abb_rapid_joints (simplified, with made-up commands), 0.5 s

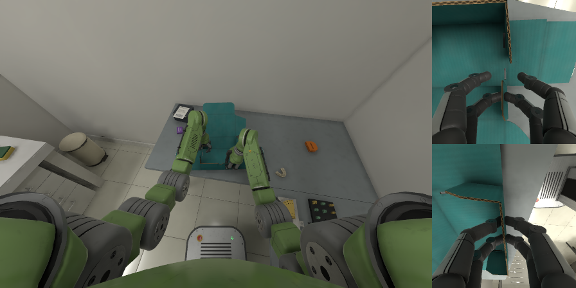R joints -9 -14 51 66 150 126 -31, 472 -77 63, 1 24 -97, -100 2 0, 0, tips 18 -6 145, 18 6 145, -18 7 145, -18 -5 145. L joints -13 25 13 65 134 128 55, 579 84 65, 2 0 -100, 3 100 0, 44, tips 18 30 147, 18 -30 146, -18 -7 139, -18 6 139. Torso joints 759. Base. Head 0 55. Camera 101 0 795, 57 0 -82, 0 -100 0
T_ROB_R: MoveAbsJ [-8.7,-13.6,50.9,66.3,149.9,125.7,-31.4], v10, fine, tool0;
T_ROB_R: g_MoveTo 0.0;
T_ROB_R: Set_thumb [18.4,-6.1,145.2];
T_ROB_R: Set_index [18.4,5.8,145.3];
T_ROB_R: Set_middle [-18.4,7.2,145.2];
T_ROB_R: Set_ring [-18.4,-4.8,144.6];
T_ROB_L: MoveAbsJ [-12.9,24.7,13.3,65.0,134.4,127.6,55.5], v10, fine, tool0;
T_ROB_L: g_MoveTo 44.2;
T_ROB_L: Set_thumb [18.4,30.4,146.8];
T_ROB_L: Set_index [18.4,-29.8,146.3];
T_ROB_L: Set_middle [-18.4,-7.3,139.4];
T_ROB_L: Set_ring [-18.4,6.2,138.8];
Set_torso [758.8];
Set_base [0.0,0.0,0.0];
Set_head [0.0,55.1];

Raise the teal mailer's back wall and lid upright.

T_ROB_R: MoveAbsJ [-8.8,-12.9,49.6,65.6,150.5,124.3,-30.2], v20, fine, tool0;
T_ROB_R: g_MoveTo 0.3;
T_ROB_R: Set_thumb [18.5,21.4,127.1];
T_ROB_R: Set_index [18.4,-34.1,116.0];
T_ROB_R: Set_middle [-18.4,-31.5,117.4];
T_ROB_R: Set_ring [-18.4,31.4,117.9];
T_ROB_L: MoveAbsJ [-13.3,20.5,11.8,67.4,136.7,124.1,58.0], v100, fine, tool0;
T_ROB_L: Set_index [18.4,-30.2,146.4];
T_ROB_L: Set_middle [-18.4,7.1,133.0];
T_ROB_L: Set_ring [-18.4,-7.4,133.1];
Set_torso [757.5];
Set_base [-0.1,0.0,0.0];
